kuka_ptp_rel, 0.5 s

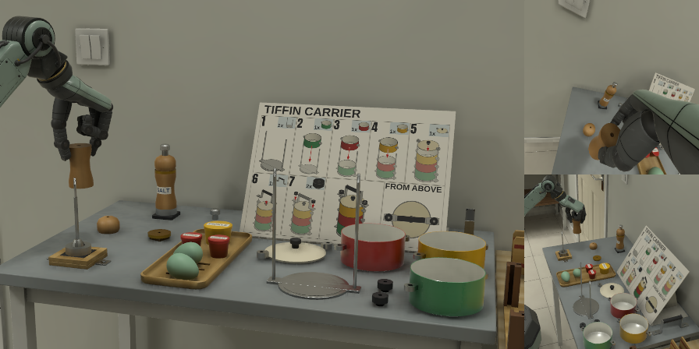R joints 24 8 124 3 -94 10, 554 -171 196, 8 12 -99, 86 -50 1, 23, tips 20 25 149, 20 82 150, 8 52 78, -13 50 70. Torso joints 722. Camera -801 -901 489, 94 25 -22, 26 -97 1

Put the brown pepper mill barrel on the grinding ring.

PTP_REL {A1 11.19, A2 -0.19, A3 12.60, A4 7.31, A5 -13.17, A6 -5.88}
GRIP(8.7)
SET_middle({middle_x 0.0, middle_y 1.0, middle_z -0.7})
SET_ring({ring_x 0.0, ring_y 2.2, ring_z -0.9})
